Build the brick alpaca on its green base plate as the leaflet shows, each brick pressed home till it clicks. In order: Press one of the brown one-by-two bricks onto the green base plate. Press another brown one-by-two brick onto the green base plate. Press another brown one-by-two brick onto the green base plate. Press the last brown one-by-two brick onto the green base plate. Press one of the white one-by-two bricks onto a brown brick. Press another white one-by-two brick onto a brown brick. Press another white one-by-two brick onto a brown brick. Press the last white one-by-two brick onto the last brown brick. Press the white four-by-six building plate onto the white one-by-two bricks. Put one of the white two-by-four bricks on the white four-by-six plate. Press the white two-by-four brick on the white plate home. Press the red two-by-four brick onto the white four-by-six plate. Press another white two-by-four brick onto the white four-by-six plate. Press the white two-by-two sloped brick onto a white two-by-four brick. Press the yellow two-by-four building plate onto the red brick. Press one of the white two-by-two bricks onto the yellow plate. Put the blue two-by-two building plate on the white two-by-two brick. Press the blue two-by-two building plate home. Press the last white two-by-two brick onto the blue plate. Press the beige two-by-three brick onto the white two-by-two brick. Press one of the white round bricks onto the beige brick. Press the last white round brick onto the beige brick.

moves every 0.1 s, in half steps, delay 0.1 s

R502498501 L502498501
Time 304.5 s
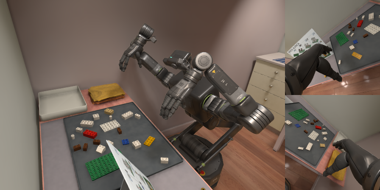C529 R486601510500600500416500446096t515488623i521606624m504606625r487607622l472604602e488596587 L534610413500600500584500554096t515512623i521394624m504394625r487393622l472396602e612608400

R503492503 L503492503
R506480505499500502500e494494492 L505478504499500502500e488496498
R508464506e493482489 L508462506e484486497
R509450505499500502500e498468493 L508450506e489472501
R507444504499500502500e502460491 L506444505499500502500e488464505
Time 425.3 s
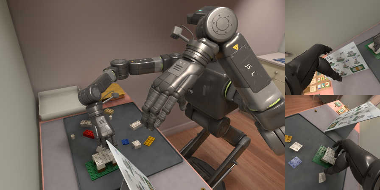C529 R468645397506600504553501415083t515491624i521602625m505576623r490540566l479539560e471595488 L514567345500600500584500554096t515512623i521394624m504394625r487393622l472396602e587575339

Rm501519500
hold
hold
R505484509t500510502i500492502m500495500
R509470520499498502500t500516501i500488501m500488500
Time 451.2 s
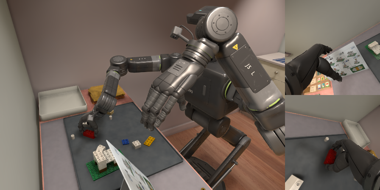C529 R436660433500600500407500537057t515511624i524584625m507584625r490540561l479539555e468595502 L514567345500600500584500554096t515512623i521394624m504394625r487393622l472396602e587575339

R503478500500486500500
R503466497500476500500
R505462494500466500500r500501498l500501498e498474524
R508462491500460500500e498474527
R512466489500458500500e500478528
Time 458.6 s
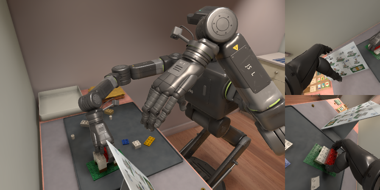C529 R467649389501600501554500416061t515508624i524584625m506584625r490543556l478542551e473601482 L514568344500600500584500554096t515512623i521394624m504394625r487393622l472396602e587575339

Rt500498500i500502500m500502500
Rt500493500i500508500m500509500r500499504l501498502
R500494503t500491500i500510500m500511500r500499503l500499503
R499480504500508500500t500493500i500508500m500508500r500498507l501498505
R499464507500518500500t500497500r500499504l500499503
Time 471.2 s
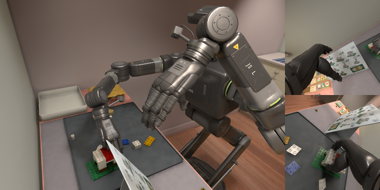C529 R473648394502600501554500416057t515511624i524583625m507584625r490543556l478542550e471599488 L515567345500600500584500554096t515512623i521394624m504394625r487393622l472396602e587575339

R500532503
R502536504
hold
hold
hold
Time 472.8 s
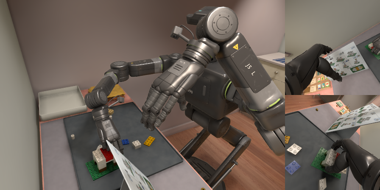C529 R473648394502600502554500416072t515503624i524590625m506591625r490541561l478540555e471598488 L514567345500600500584500554096t515512623i521394624m504394625r487393622l472396602e587575339

Rt500501500r500500502l500500502
Rr500500502
R502490501500502500500t500506500i500494500m500495500r500498503l501499503
R502474501500504500500m500490500
R500466503500512500500t500505500i500494500m500495500
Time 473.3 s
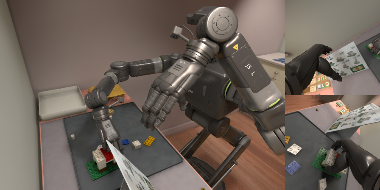C529 R473648394502600502554500416070t515505624i524589625m506589626r490541565l478539558e471598488 L514567345500600500584500554096t515512623i521394624m504394625r487393622l472396602e587575339

R499468504500526500500t500505500i500494500m500495500l500500501
R498476506500538500500t500505500
R498478506500542500500t500507500i499497500m500495499r500500499l500501500
R495480509499542502500t500501500i500499500m500498500r500500499e495468527
R494480510499542502500t500505500i500497500m500497500e497464529
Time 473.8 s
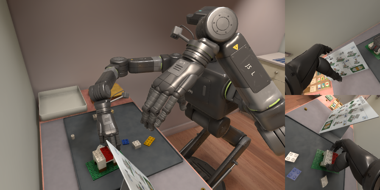C529 R472641395502600502533501406053t515513624i524580625m506581625r490540566l479539560e469593493 L514567345500600500584500554096t515512623i521394624m504394625r487393622l472396602e587575339

R491482514500542500500t500499500i500500501m500501500e498464527
R490486515500542500500i500501500
R488488514500542500500r500500501
R486490514500542500500
R484492516500542500500
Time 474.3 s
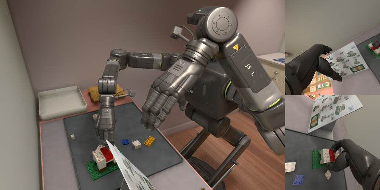C529 R469637398502600500494501400052t515514624i524581625m506580625r490540566l479540559e469583500 L514568345500600500584500554096t515512623i521394624m504394625r487393622l472396602e587575339

R486496517500544500500
R487496515499544502500
R486500517500542500500
R484500516500542500500e503482500
R486504517500542500500
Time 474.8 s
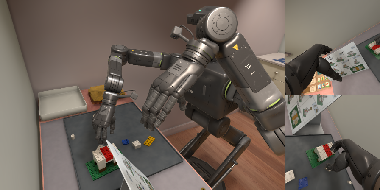C529 R466637401501600500462500407052t515514624i524581625m506580625r490540566l479540559e469579502 L514567345500600500584500554096t515512623i521394624m504394625r487393622l472396602e587575339

R487504515499542502500
R487506515500542500500
R488506514500542500500
R488508514500542500500
R488510514502544501500e504494477
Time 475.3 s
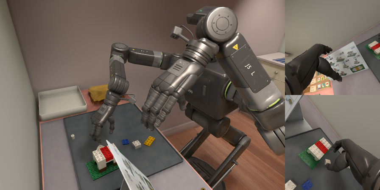C529 R462639404501600499429500430052t515514624i524581625m506580625r490540566l479540559e470577501 L514567345500600500584500554096t515512623i521394624m504394625r487393622l472396602e587575339

R488512514502544501500e505494473
R488510511500542500500
R490512512500542500500
R491514511500542500500
R491516511502542501500
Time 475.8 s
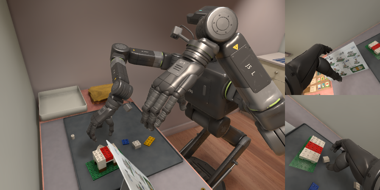C529 R458642407501600499408500460052t515514624i524581625m506580625r490540566l479540559e471577495 L514567345500600500584500554096t515512623i521394624m504394625r487393622l472396602e587575339

R492516509502542501500
R494516510500540500500e506506468
R495516509500542500500e507506467
R495516509500542500500e508510462
R495518506502542501500
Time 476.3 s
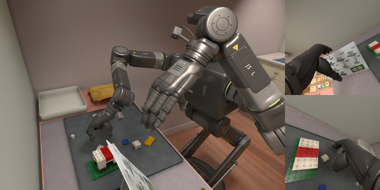C529 R457646409500600499400500492052t515514624i524581625m506580625r490540566l479540559e472579488 L514568345500600500584500554096t515512623i521394624m504394625r487393622l472396602e587575339

R495520506500542500500
R498518506500542500500
R499518504500542500500
R500518503500538500500
R500518503500534500500
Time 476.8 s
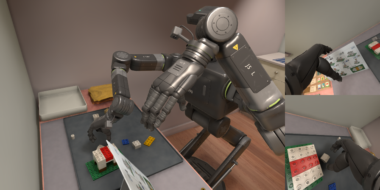C529 R455652409500600500405500532052t515514624i524581625m506580625r490540566l479540559e475585478 L514568345500600500584500554096t515512623i521394624m504394625r487393622l472396602e587575339

R499514504500526500500
R500506503
hold
hold
hold
hold
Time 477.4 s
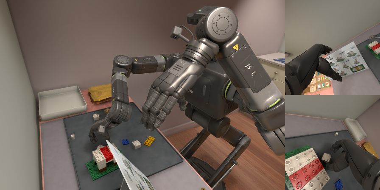C529 R455654410500600500411500545052t515514624i524581625m506580625r490540566l479540559e476587476 L514567345500600500584500554096t515512623i521394624m504394625r487393622l472396602e587575339

R502508501t500505500i500495500m500495500e502500494
R502518501
R500524503t500505500i500495500
R500524503t500504500i500495500m500495500
R500520503t500504500i500495500
R500512503t500504500i500495500m500496500
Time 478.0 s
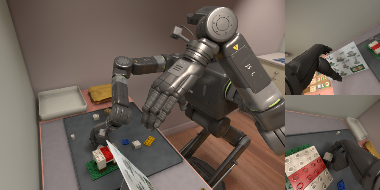C529 R455659409500600500411500545040t515519624i524574625m506574625r490540566l479540559e476589475 L514568345500600500584500554096t515512623i521394624m504394625r487393622l472396602e587575339

R500504503t500504500i500495500m500496500
Rt500504500i500495500m500496500
Rt500504500i500495500m500496500
Rt500504500i500495500m500496500
Rt500499500i500501500m500495500
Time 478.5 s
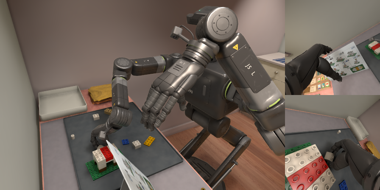C529 R455661409500600500411500545029t515524625i524567626m506568625r490540566l479540559e476590474 L514567345500600500584500554096t515512623i521394624m504394625r487393622l472396602e587575339

Rt501508498i499496499m500497499r500500499
Rt501518496i499492498m500494498r500500497l500500498
Rt502525493i498489497m500492496
Rm500491496r500500497l501500497
Rt502523493i498487497m500489496r500500497
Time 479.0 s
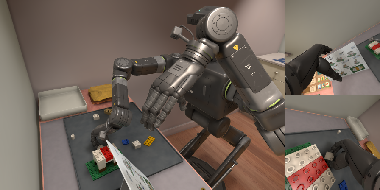C529 R455661409500600500411500545026t515526624i524567625m506567625r490540564l478540557e476590474 L514568345500600500584500554096t515512623i521394624m504394625r487393622l472396602e587575339

Ri499487496r500500497l501501498
R500492503500496500500r500500497l500500498
R500482503500488500500
R502474501500476500500r500501497l500500498
R502474501500466500500
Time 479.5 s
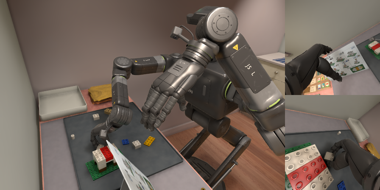C529 R455658409500600500407500537026t515525624i524566625m507567625r490540560l479540554e475588477 L514568344500600500584500554096t515512623i521394624m504394625r487393622l472396602e587575339

R502474501500462500500e490476531
R504474501500460500500t502524493i498488497r500501498l500501498e491474529
R504474501500460500500e492476532
R506474499500458500500e492480532
R506474499500458500500r500501499l500501499
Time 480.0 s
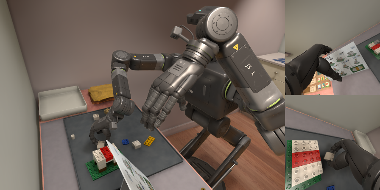C529 R456652409500600500400500504026t515526624i524566626m507567625r490541557l478541552e473582484 L514568345500600500584500554096t515512623i521394624m504394625r487393622l472396602e587575339

R506474499500460500500
R505474497500460500500
R507474498500460500500
R508476496498460499500
R508476496497460500500e496488533
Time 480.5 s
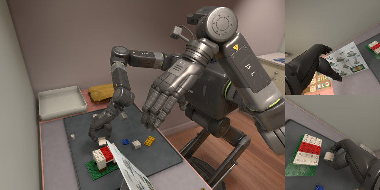C529 R457647408500600501404500472026t515526624i524566626m507567625r490542556l478542551e471579491 L514567345500600500584500554096t515512623i521394624m504394625r487393622l472396602e587575339

R508476496499458502500e498486527
R508476496500458500500
R512478495500458500500
R512480495498460499500
R512478492500460500500
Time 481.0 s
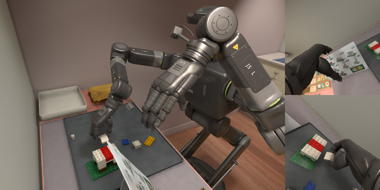C529 R460641406499600500422499437026t515526624i524566626m507567625r490542556l478542551e470577500 L514567345500600500584500554096t515512623i521394624m504394625r487393622l472396602e587575339

R512478492500460500500t503523493r499501499
R514480493500460500500e500492516
R514480493498458499500
R515480492497460500500
R515482492499460502500
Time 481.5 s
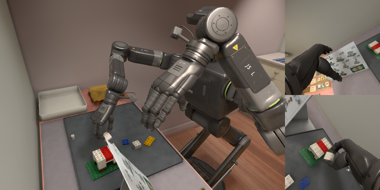C529 R463637404500600500446500416026t515526624i524566626m507567625r490543556l478542551e470576503 L514568345500600500584500554096t515512623i521394624m504394625r487393622l472396602e587575339

R516484490500458500500
R516486490500458500500
R517486489498458499500
R519488490500460500500
R517488489500460500500
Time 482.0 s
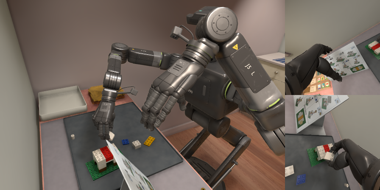C529 R467633401500600499482499402026t515526624i524566626m507567625r489543556l478542551e469578504 L514567345500600500584500554096t515512623i521394624m504394625r487393622l472396602e587575339

R520492488500458500500
R520496488500458500500e500516482
R520498488500458500500
R519502487499460502500
R517508489497460500500
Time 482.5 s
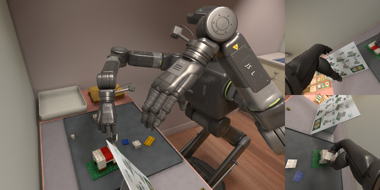C529 R471632398500600499514499401026t515526624i524566626m507567625r489543556l478542551e469582500 L514567345500600500584500554096t515512623i521394624m504394625r487393622l472396602e587574339

R515514492500458500500
R511516493500458500500
R508520496500460500500
R506522499500462500500
R503520503500472500500
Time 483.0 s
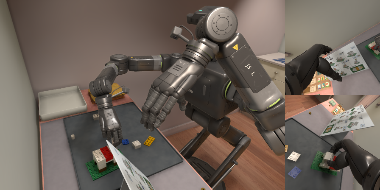C529 R474637395501600499547499412026t515526624i524566626m507567625r489543556l478542551e470590493 L514568345500600500584500554096t515512623i521394624m504394625r487393622l472396602e587575339

R502516501499486502500
R500510503
R500506503
R500502503500500500500
hold
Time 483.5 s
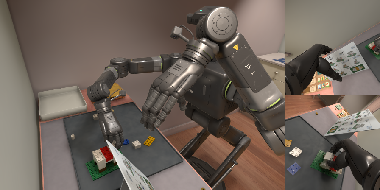C529 R474641395500600499555499417026t515526624i524566626m507567625r489543556l478542551e470594491 L514567345500600500584500554096t515512623i521394624m504394625r487393622l472396602e587575339

hold
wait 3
R499502502503502497500
R499506502502504494500
R499508502
R500506503e500498497
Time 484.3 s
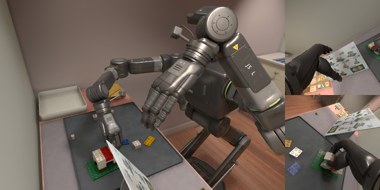C529 R474642395503600500554499416026t515526624i524566626m507567625r489543556l478542551e470595490 L514568345500600500584500554096t515512623i521394624m504394625r487393622l472396602e587575339

R500504503
R500504503
R500508503
R500512503
R500514503
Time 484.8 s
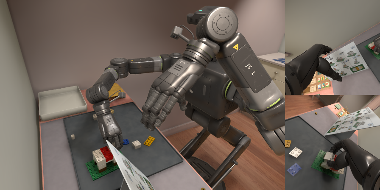C529 R474643395503600500554498416026t515526624i524566626m507567625r489543556l478542551e470594490 L515567345500600500584500554096t515512623i521394624m504394625r487393622l472396602e587575339

R500514503
hold
R500514503
hold
hold
R500506503t502512497i499494498m499494498
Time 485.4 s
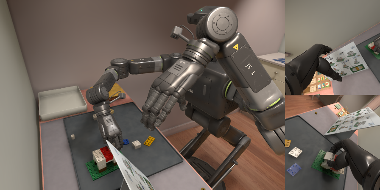C529 R474643395503600499554498416026t516526624i524566626m507567625r489543556l478542551e470595490 L514568345500600500584500554096t515512623i521394624m504394625r487393622l472396602e587575339

R500500503t499500500i500499500m500499500
R500498503t500499500i500501500m500501500
Rt500499500i500502500m500502500
Rt500499500i500502500m500502500
R502496504t500498500i500503500m500503500
R502488504500502500500t500495500i500506500m500505500r500499504l501498502
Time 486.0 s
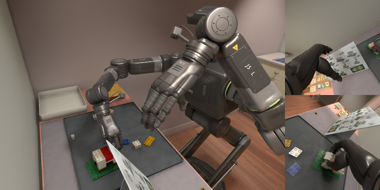C529 R474643395503600500554498416031t515523624i524569626m507569625r489543556l478542551e470595490 L514568345500600500584500554096t515512623i521394624m504394625r487393622l472396602e587575339

R506476505500506500500t500497500i500505500l500499503
R514470512500512500500r500498507l501498506
R523468519500516500500l500499504
R525474521500516500500r500500504
R520482517500512500500r500500502l500500502
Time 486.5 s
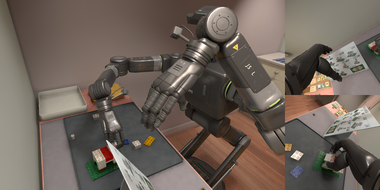C529 R477638397503600500546499411039t515520624i524574626m507574625r490541563l478540556e469590496 L514567345500600500584500554096t515512623i521394624m504394625r487393622l472396602e587575339

Rr500500502
R503496505500502500500i500499500l501500502
Rr500500502
hold
Rl500500501
